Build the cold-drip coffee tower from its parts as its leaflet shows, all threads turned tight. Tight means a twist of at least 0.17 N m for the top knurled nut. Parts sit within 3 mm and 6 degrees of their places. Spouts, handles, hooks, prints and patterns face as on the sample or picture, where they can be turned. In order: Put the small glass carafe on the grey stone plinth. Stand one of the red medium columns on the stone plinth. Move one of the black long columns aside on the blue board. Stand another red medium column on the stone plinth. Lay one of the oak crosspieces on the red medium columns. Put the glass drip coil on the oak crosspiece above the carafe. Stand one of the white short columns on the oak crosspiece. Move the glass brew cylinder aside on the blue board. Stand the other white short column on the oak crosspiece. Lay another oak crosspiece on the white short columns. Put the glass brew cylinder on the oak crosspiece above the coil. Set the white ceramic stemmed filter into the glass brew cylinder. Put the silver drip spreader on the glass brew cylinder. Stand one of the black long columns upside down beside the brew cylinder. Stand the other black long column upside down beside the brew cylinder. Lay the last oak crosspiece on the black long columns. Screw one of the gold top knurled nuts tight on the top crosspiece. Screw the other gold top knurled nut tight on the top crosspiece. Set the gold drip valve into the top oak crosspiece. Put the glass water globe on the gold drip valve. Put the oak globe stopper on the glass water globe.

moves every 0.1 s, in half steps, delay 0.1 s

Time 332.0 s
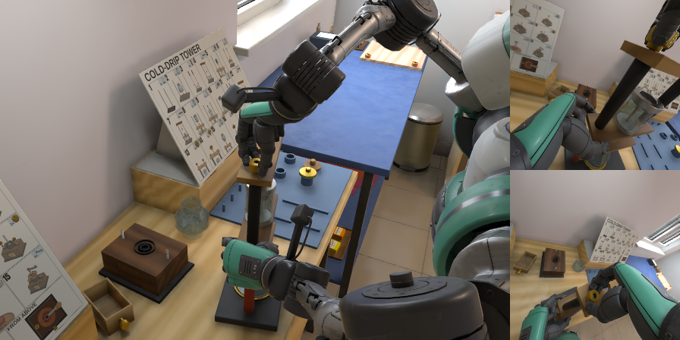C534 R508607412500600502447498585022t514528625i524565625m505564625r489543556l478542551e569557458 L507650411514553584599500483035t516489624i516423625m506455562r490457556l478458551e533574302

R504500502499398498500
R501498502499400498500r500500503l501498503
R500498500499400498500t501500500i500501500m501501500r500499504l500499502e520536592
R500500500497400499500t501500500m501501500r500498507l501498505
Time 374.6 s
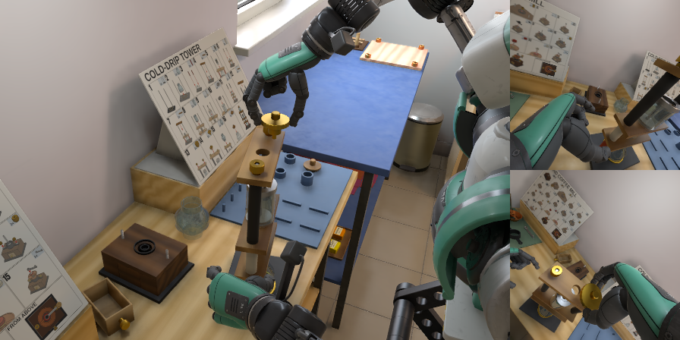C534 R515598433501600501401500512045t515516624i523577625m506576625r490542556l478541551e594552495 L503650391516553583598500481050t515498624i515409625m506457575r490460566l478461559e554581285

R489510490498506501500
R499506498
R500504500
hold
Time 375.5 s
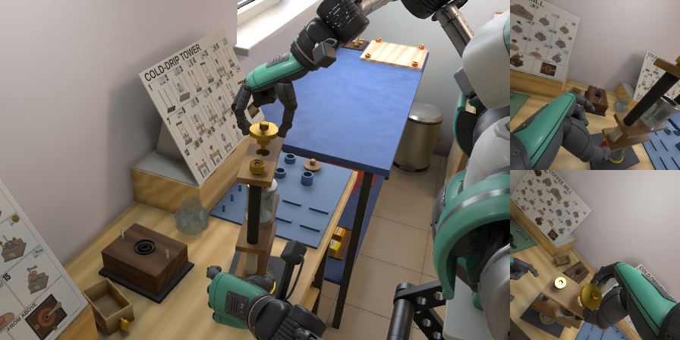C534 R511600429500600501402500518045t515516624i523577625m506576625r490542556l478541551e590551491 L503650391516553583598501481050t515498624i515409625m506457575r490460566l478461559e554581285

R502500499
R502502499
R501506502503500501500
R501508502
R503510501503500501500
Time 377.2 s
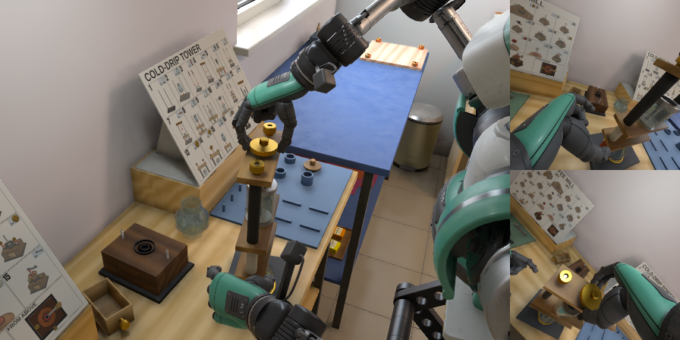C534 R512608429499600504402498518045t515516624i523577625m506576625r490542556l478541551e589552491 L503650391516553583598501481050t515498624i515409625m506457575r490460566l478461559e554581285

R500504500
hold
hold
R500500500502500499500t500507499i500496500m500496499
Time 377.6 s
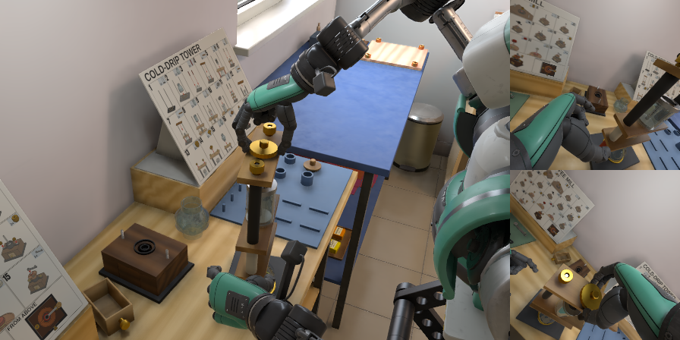C534 R512609429499600504402498518045t515516624i523577625m506575625r490542556l478541551e589552491 L503650391516553583598501481050t515498624i515409625m506457575r490460566l478461559e554581285

Rt500499500i500499500m500499500
R500498500i500501500m500501500
R501496502t500499500i500502500m500502500
R501494502t500499500i500503500m500503500
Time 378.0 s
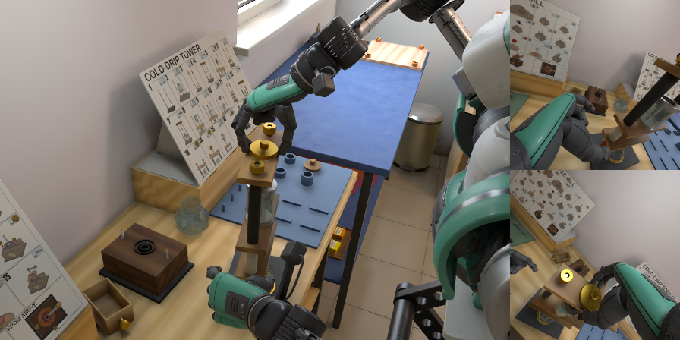C534 R511609429499600505402498518048t515514624i524578625m506576625r490542556l478541551e588552491 L503650391516553583598501481050t515498624i515409625m506457575r490460566l478461559e554581285

R502488499t500498500i500503500m500503500
R502480499t500493500i500507500m500509500r500499504l500499501e510490496
R504472500498500501500t500494500l501498505
R512466497r501497504l500499504
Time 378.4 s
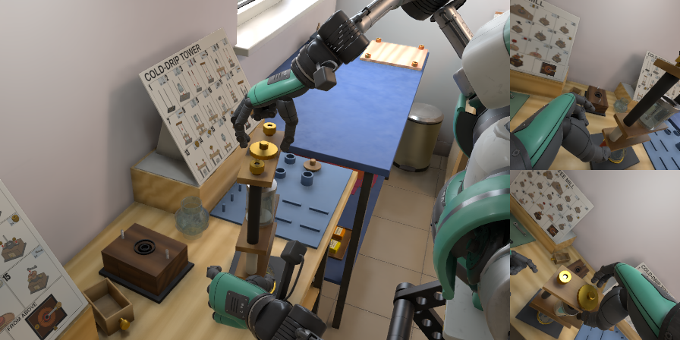C534 R512606429499600505402498518059t515510624i524583625m506583625r490541558l478541552e589551490 L503650391516553583598501481050t515498624i515409625m506457575r490460566l478461559e554581285

R523464495t500499500r500499505l500499502
R530472495r500500504l500500502
R532480494r500501503
R523490495r500500502
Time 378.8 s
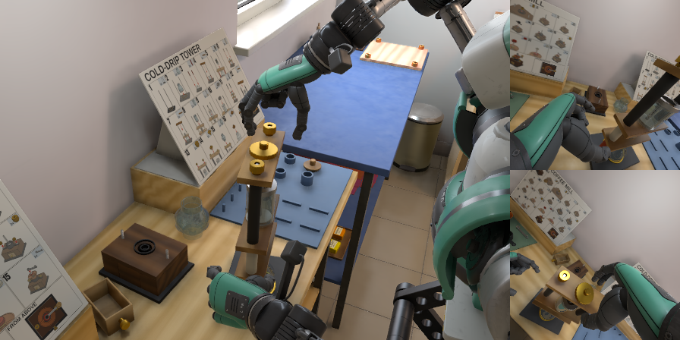C534 R516600428499600504402498518064t515507624i524586625m506586625r490540564l478540556e592549491 L503650391516553583598501481050t515498624i515409625m506457575r490460566l478461559e554581285

R513496499r500500502l500500502
R504498500
hold
Rl501500501
hold
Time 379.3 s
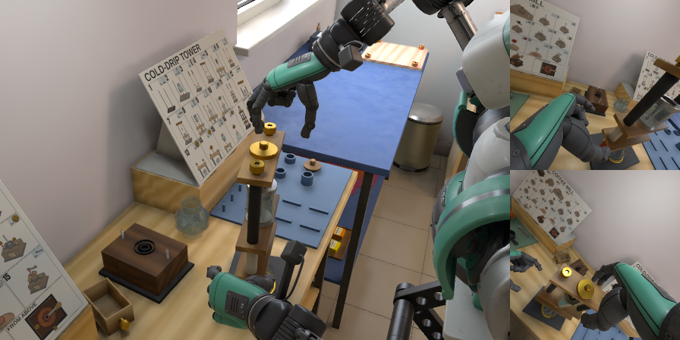C534 R519599428499600504402498518064t515507624i524586625m506586625r490540566l479539559e594549492 L503650391516553583598501481050t515498624i515409625m506457575r490460566l478461559e554581285

R500500500t500497500i500503500m500503500
R492502505 L497496499498504501500
R483504511502498499500t500498500m500502500 L494494499498506504500
R478506514 L494492499499508506500
R476508515502496499500 L494494499497510507500
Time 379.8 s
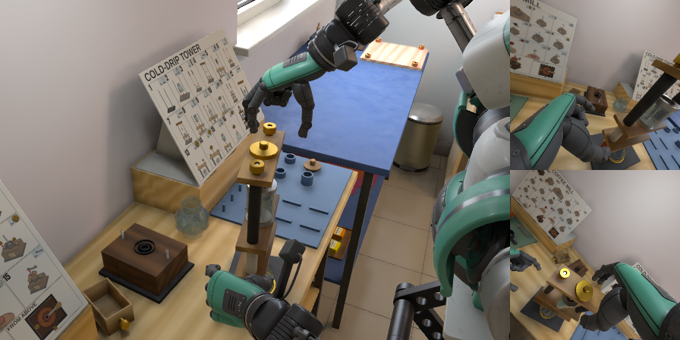C534 R517599429499600505402498517069t515505624i524588625m506589625r490540566l479540559e593549492 L503649391517554582598502478050t515498624i515409625m506457575r490460566l478461559e554582284

R476508515e496504500 L490494495494508506500e517536485
R475506516501496502500 L486496490493506507500e522542486
R472506515501496502500 L492492495494510506500e520546487
R451512528504494500500 L490486499493520511500
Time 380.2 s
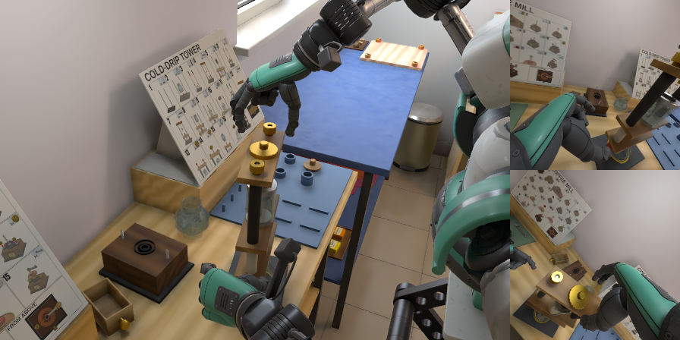C534 R511601432499600505401498515069t515505624i524588625m506589625r490540566l479540559e592551492 L500648390519559579596506473050t515498624i515409625m506457575r490460566l478461559e558589281

R426520544504492500500 L482478497491528515500
R411528553504490500500 L475474494488532519500
R407530556504488500500 L474472493487532520500
R414536554506488499500e464536495 L476474492486532523500
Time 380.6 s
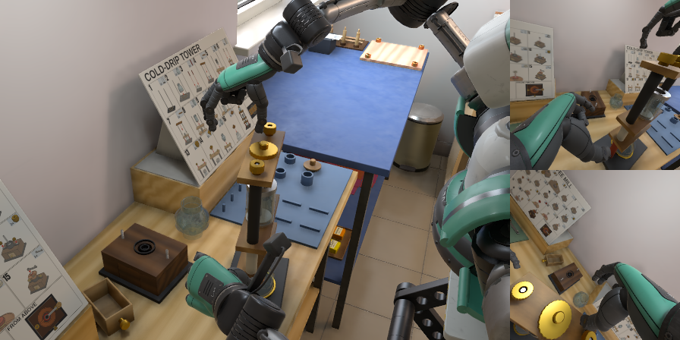C534 R496605441500600508400499508069t515505624i524588625m506589625r490540566l479540559e586556493 L497644389527566570588513454050t515498624i515409625m506457575r490460566l478461559e558596280

R424544552506488501500e468534494 L475474490486532523500
R437558546506490501500 L476474492487532520500
R448574545506490501500 L476474492487532520500
R457586544506490501500 L476474492487532520500
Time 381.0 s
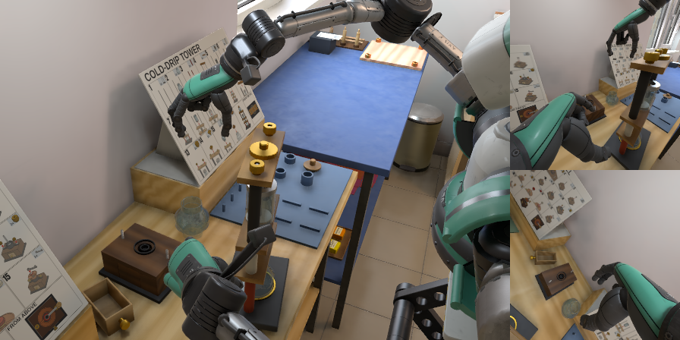C534 R481616451500599512400500500069t515505624i524588625m506589625r490540566l479540559e579564492 L492639386530577556572520434050t515498624i515409625m506457575r490460566l478461559e553598283

R461594543504490500500 L477476493487532520500
R465596543503492501500e479546504 L479476492485532521500
R467596542503492501500 L479476492485532521500
R473594540504492502500 L478476490487532520500
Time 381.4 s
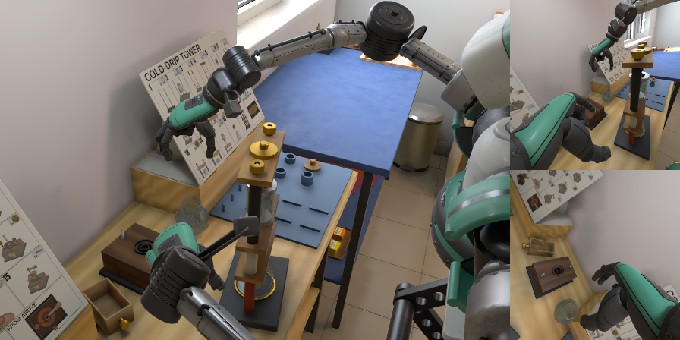C534 R473635460500599514400501493069t515505624i524588625m506589625r490540566l479540559e574574493 L487635384529587540552521417050t515498624i515409625m506457575r490460566l478461559e546600286

R481596541503492501500 L478476490487532520500
R492598540503496501500e493544507 L479476492487532520500
R504594540503498501500 L480476494487532520500
R510584534 L479474492485532521500
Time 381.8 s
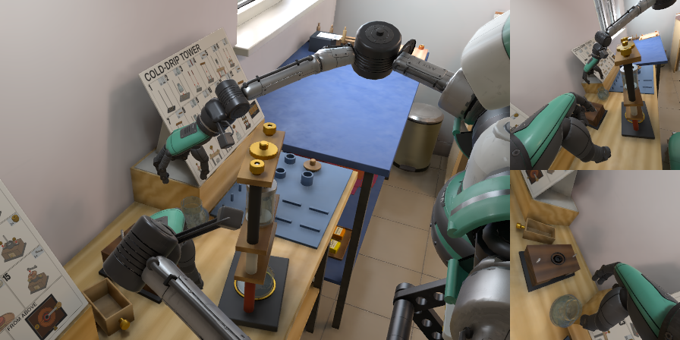C534 R470655469499599517401501489069t515505624i524588625m506589625r490540566l479540559e571585494 L483630381524594526528519406050t515498624i515409625m506457575r490460566l478461559e539601291

R513574528 L480476491485530521500
R511554517 L479476492487530520500
R507536507 L480478491487532520500
R504518502 L480478491487532520500
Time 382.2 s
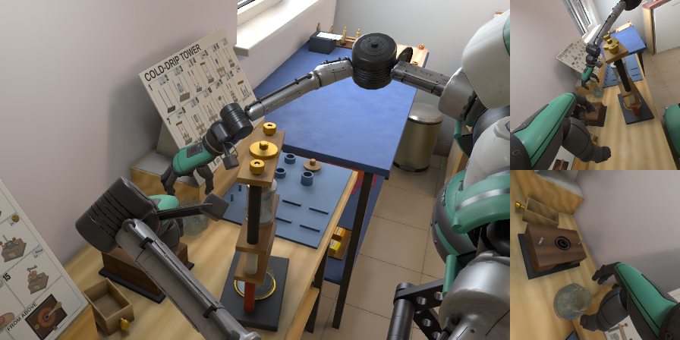C534 R472669474499599517401501489069t515505624i524588625m506589625r490540566l479540559e571592496 L478626379514598512504511401050t515498624i515409625m506457575r490460566l478461559e532600297

R500506500 L482480490487530520500
L486482492489524516500
R500500500 L490486495491518513500
L493490497495512508500
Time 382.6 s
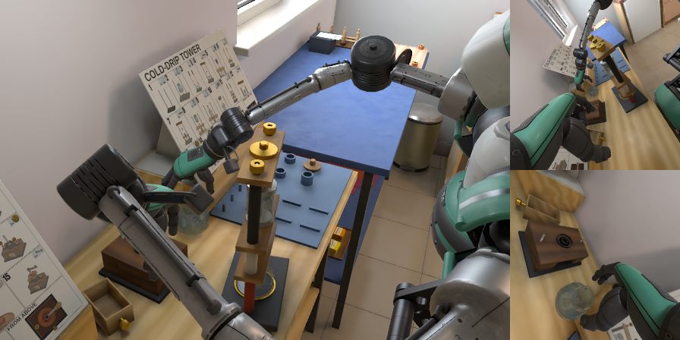C534 R472671474499599517401501489069t515505624i524588625m506589625r490540566l479540559e571593496 L474622377502600502484502401050t515498624i515409625m506457575r490460566l478461559e527599303

L496494498498506504500
hold
hold
R502502499
R502506499
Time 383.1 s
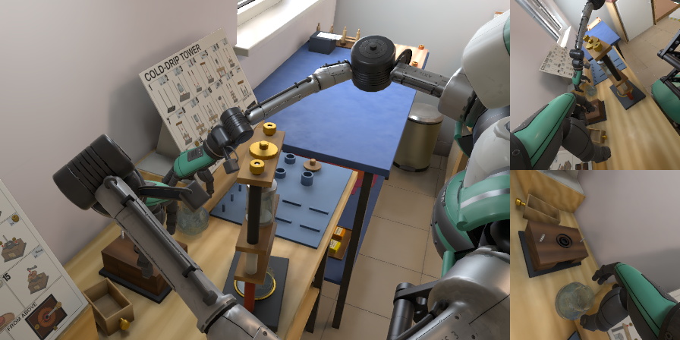C534 R472671474499599517401501489069t515505624i524588625m506589625r490540566l479540559e571593496 L473621376499600500479500402050t515498624i515409625m506457575r490460566l478461559e526599304

R502514499e498500497
R500522500
R500524500 L500500500
R500524500
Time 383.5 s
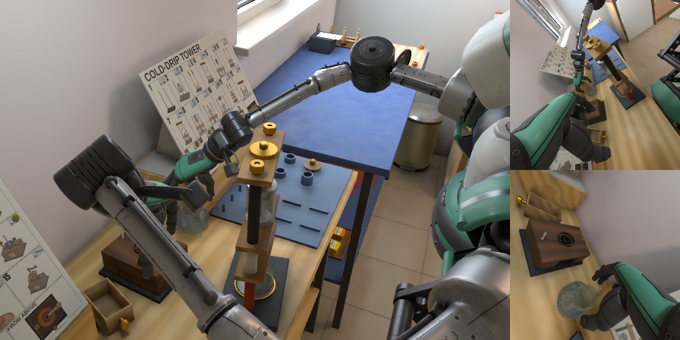C534 R472674474499599517401501489069t515505624i524588625m506589625r490540566l479540559e571594496 L473621376500600500479500402050t515498624i515409625m506457575r490460566l478461559e526599304

R500516500
R500508500
hold
hold
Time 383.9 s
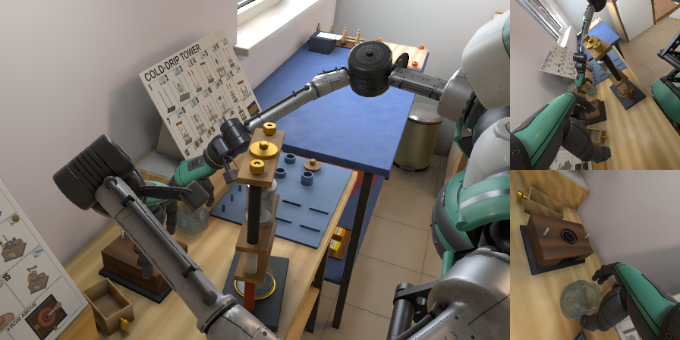C534 R472677474499599517401501489069t515505624i524588625m506589625r490540566l479540559e570596495 L473621376500600500480500402050t515498624i515409625m506457575r490460566l478461559e526599304

hold
R502500499t500506500i500495500m500495500
R503502501
R501502502i500495500m500495500
Rt500505500i500495500m500495500
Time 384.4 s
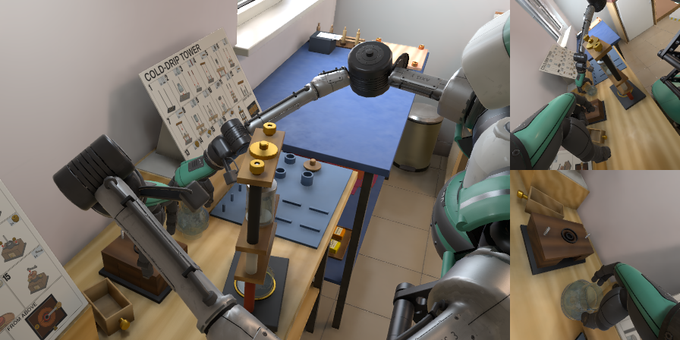C534 R472678474499599517401501489060t515510624i524584625m506584625r490540566l479540559e570596495 L473621376500600500479500402050t515498624i515409625m506457575r490460566l478461559e526599304

Ri500495500m500495500
Rt500504500i500495500m500495500
Rt500504500i500495500m500495500
R502500499t500504500i500495500m500495500
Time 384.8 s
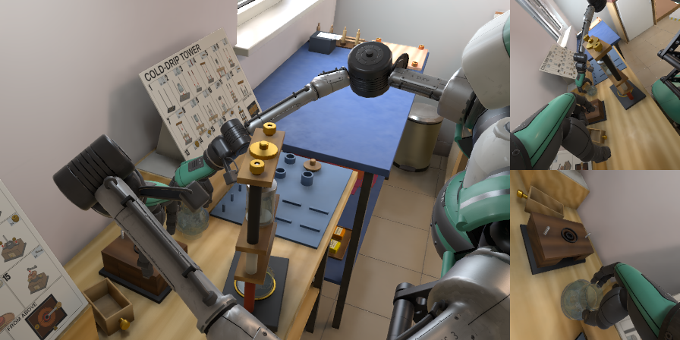C534 R472678474499599517401501489049t515514624i524578625m506578625r490540566l479540559e570596495 L473621376500600500479500402050t515498624i515409625m506457575r490460566l478461559e526599304

Rt500499500i500499500m501500500
Rt501507499i499497499m500497499r500500499
R500500500t501516498i499493499m500494498r500500497l500500498
R500498500t502521496i499490498m499491497
R499494498m500491498r500500497l501500497
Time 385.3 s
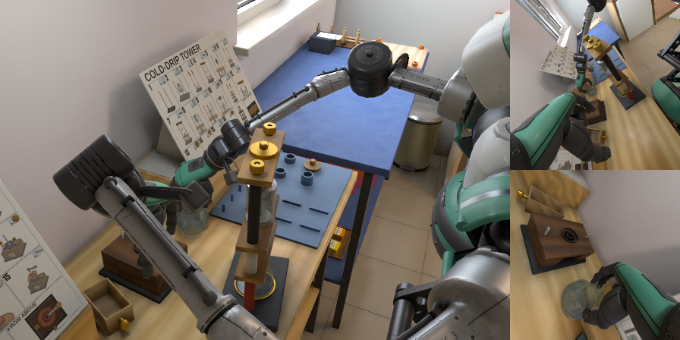C534 R472678474499599517401501489046t515516624i524577625m506577625r490540565l479540559e570596495 L473621376500600500480500402050t515498624i515409625m506457575r490460566l478461559e526599304

R497484495t501520496i499489498m500490498r500500497
R497472492r500500497l501501498
R498456489r500500497l500500498
R497442492e506468501
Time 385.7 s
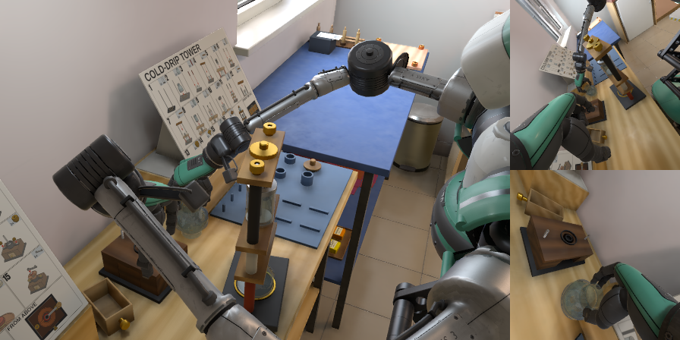C534 R472676473499599517401501489045t515517624i524576625m506576625r490540561l479540555e570595495 L473621377500600500480500402050t515498624i515409625m506457575r490460566l478461559e526599304

R496428493r500501497l500500498e504462500
R499420494e506462501
R496414490e507464500
R494410487r500501498l500501498e507460496
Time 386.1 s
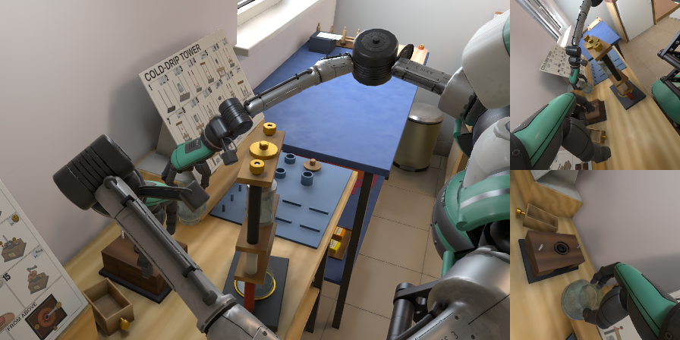C534 R471662471499599517401501489045t515517624i524576625m506576625r490541558l479540553e571588496 L473621376500600500480500402050t515498624i515409625m506457575r490460566l478461559e526599304

R493404478
R496402467
R502398458500502500500r499501499l500501499
R515400455500504500500e508448483
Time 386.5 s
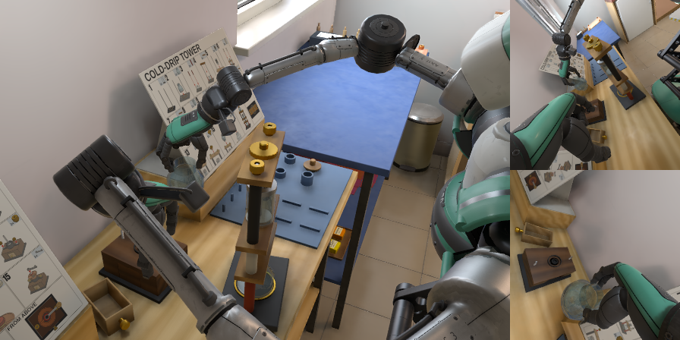C534 R470643467499599517401501489045t515517624i524576625m506576625r491541556l478541551e572580494 L473621377500600500480500402050t515498624i515409625m506457575r490460566l478461559e526599304

R531400455500508500500
R542402455500508500500
R550404455500508500500
R552404455499508498500e528446492
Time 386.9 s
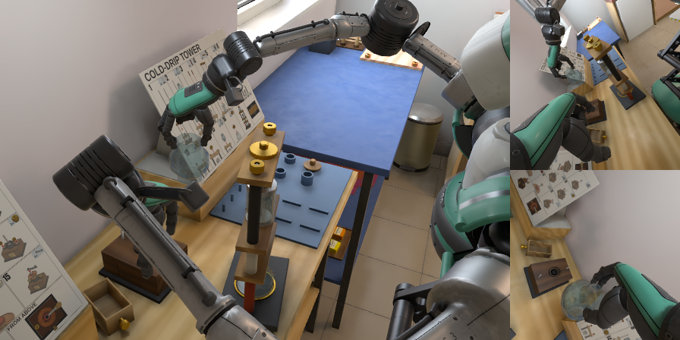C534 R475623458499598517400501493045t515517624i524576625m506576625r490542556l478542551e575570492 L473621376500600500479500402050t515498624i515409625m506457575r490460566l478461559e526599304

R553406457499510498500e528446487
R554404454499510498500e527448483
R554406454499510498500e526454481
R554404454500510500500e524454478
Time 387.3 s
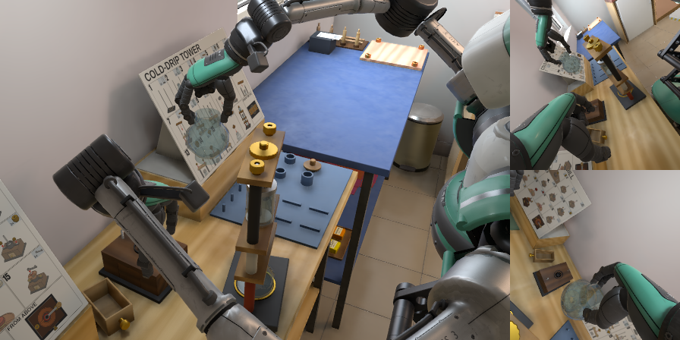C534 R486604449501599517400501500045t515517624i524576625m506576625r490542556l478542551e581559490 L473621376500600500479500402050t515498624i515409625m506457575r490460566l478461559e526599304

R554410454500510500500e525456475
R557416452499510498500e522458472
R562432449499512498500e522462472
R564448448499514498500e522464472
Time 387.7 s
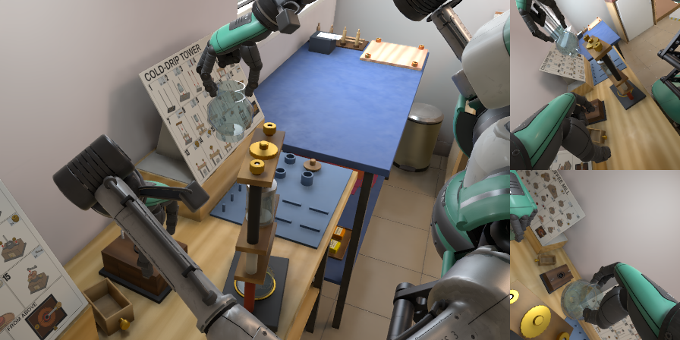C534 R498586439502599517400501507045t515517624i524576625m506576625r490542556l478542551e586550485 L473621376500600500479500402050t515498624i515409625m506457575r490460566l478461559e526599304

R557476452500514500500e518472477
R547496461500512500500e514480482
R528508478499508498500
R515510490
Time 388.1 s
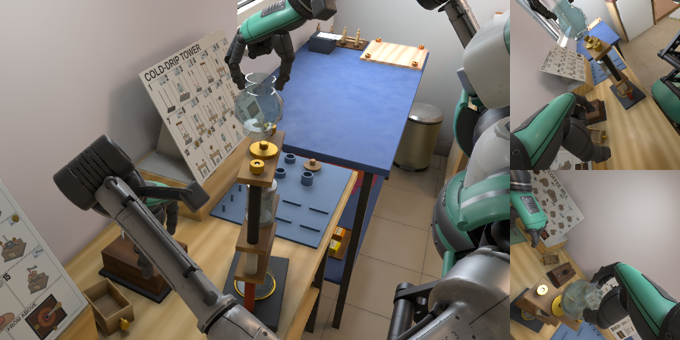C534 R510579430503599516401500517045t515517624i524576625m506576625r490542556l478542551e590543480 L473621376500600500479500402050t515498624i515409625m506457575r490460566l478461559e526599304

R505508497
hold
R500500500
hold
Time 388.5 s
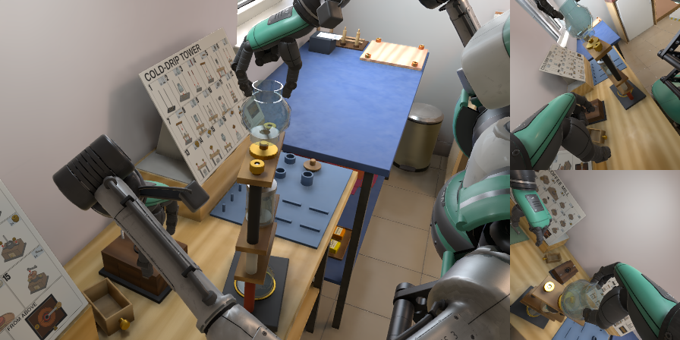C534 R511581428504599516402501518045t515517624i524576625m506576625r490542556l478542551e591543480 L473621377500600500479500402050t515498624i515409625m506457575r490460566l478461559e526599304

hold
R500500500
R500502500
R501504502502500499500
R501506502
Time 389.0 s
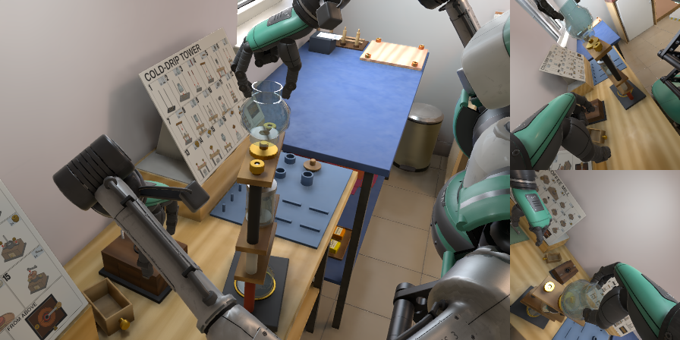C534 R511582428504599516402501518045t515517624i524576625m506576625r490542556l478542551e590543480 L473621376500600500480500402050t515498624i515409625m506457575r490460566l478461559e526599304

R500510500
R500510500
R501510502
R501508502
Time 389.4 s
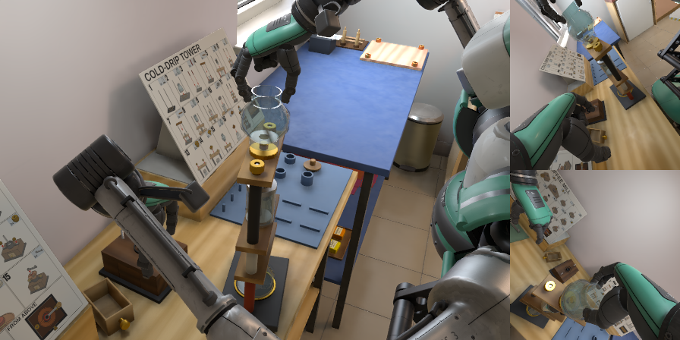C534 R511584429504599517402501518045t515517624i524576625m506576625r490542556l478542551e590544480 L473621376500600500480500402050t515498624i515409625m506457575r490460566l478461559e526599304

R500498500t503520496m500490497r500501500
hold
hold
hold
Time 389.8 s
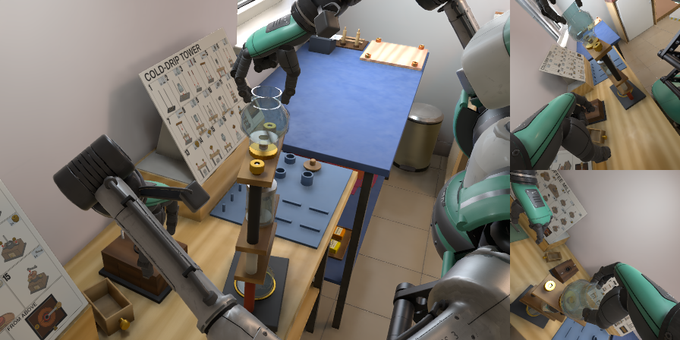C534 R511584429505598517402502518045t516517624i524576625m506576625r490543556l478542550e590544480 L473621376500600500480500402050t515498624i515409625m506457575r490460566l478461559e526599304

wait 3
R502500499t501529493i498485497m500486496
R502502499t502531492i498484497m500485496
R502506499501500502500t502532492i498483497m500484496
R502510499
R501514502
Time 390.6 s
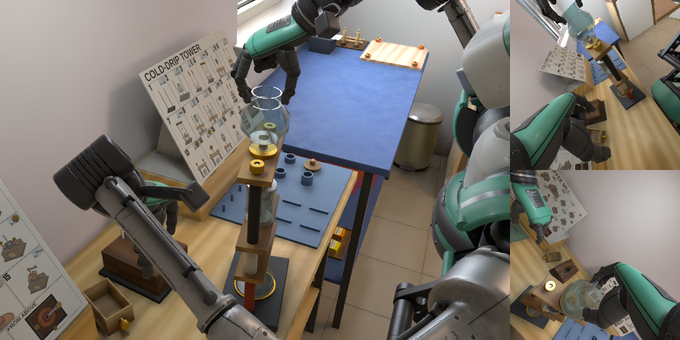C534 R511584428504599517402501518044t516517624i524576625m506575625r490543556l478542550e590544481 L473621376499600500479500402050t515498624i515409625m506457575r490460566l478461559e526599304

R501518502
R501520502
R500520500
R500518500
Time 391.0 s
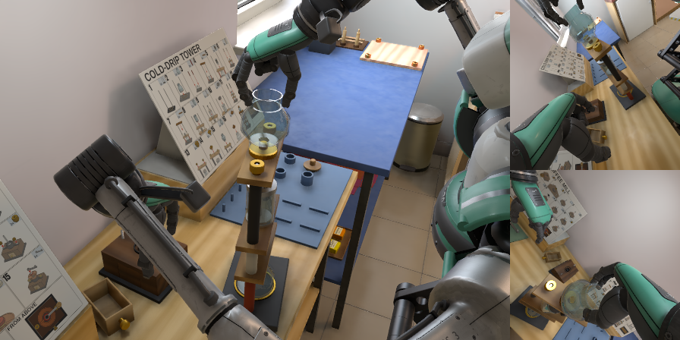C534 R511586429503598517402500518044t515516624i524575625m506575625r490543556l478542550e590544481 L473621376499600500479500402050t515498624i515409625m506457575r490460566l478461559e526599304

R500516500
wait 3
Rt502517497i499492499m500492498
Rt499500500i500499500m500499500
Rt500499500i500501500m500501500
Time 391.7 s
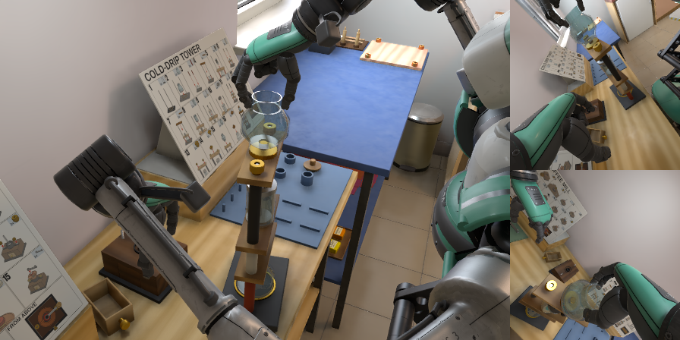C534 R511587428503599517402500518044t514516624i524575625m506575625r490543556l478542550e590545481 L473621376499600500480500402050t515498624i515409625m506457575r490460566l478461559e526599304

R501510502t500499500i500502500m500501500
R502500499t500499500i500502500m500502500
R502492499t500498500i500502500m500503500
R502478499t501492500i500508500m500508500r500499504l500499503
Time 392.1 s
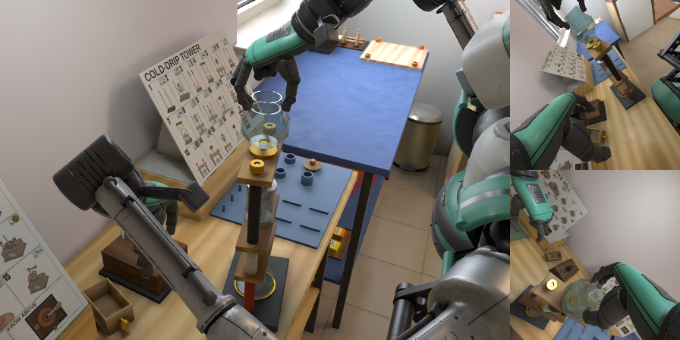C534 R511588429504598517402501518049t514514624i524578625m506578625r490543556l478542550e590545481 L473621376500600500480500402050t515498624i515409625m506457575r490460566l478461559e526599304

R503468498501500502500t501490500i500511500m500510500
R512462497t501493500i500508500r500497504l501498506
R521462496r500499505l500499503
R530466495r500499505l501498503e523484500
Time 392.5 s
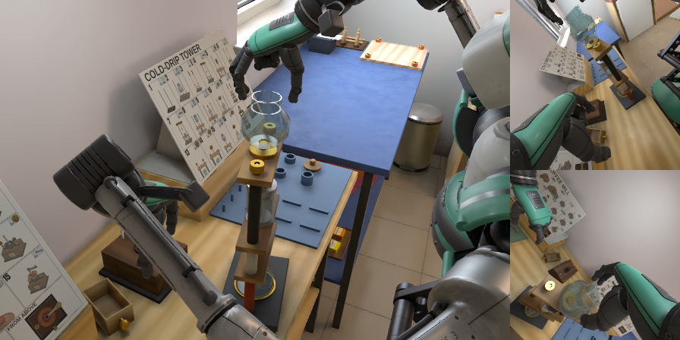C534 R512582428503598518402500518068t515505624i524588625m506587625r490541560l478540554e590544480 L473621376500600500479500402050t515498624i515409625m506457575r490460566l478461559e526599304

R533476493r500500504l501499503
R527488495t500501500
R515494498500500500500r500500502
R504498500r500500501l500500501
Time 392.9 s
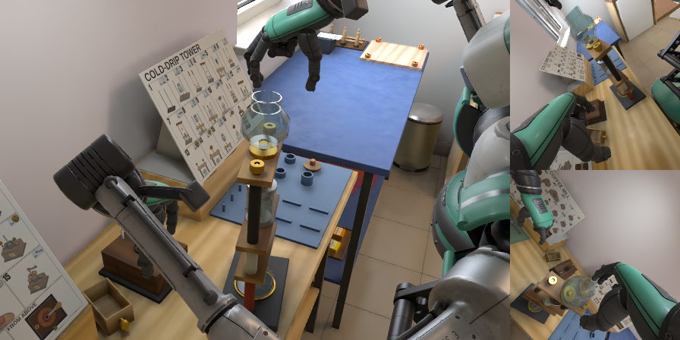C534 R518577427503598518402500518069t515504624i524588625m506588625r490540565l479539558e594541481 L473621376499600500479500402050t515498624i515409625m506457575r490460566l478461559e526599304

hold
hold
hold
hold
Rt500498500i499503500m500495499
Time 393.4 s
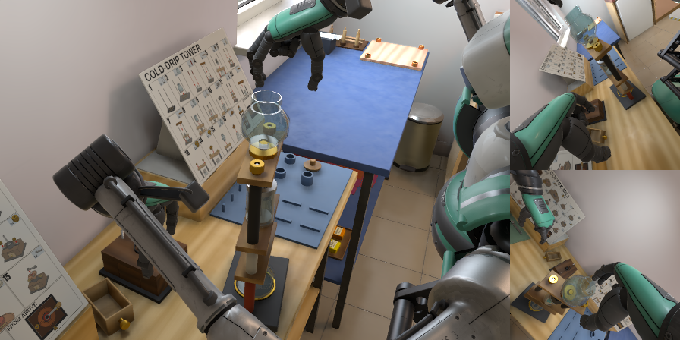C534 R519577427503598518402500518069t515505624i524588625m506588625r490540566l479539559e595541481 L473621376500600500479500402050t515498624i515409625m506457575r490460566l478461559e526599304

Rt500493501i496509501m499478491
Rt500487500i494513500m499460469
Rt500486498i493512498m500464456
Ri495507498m501481462
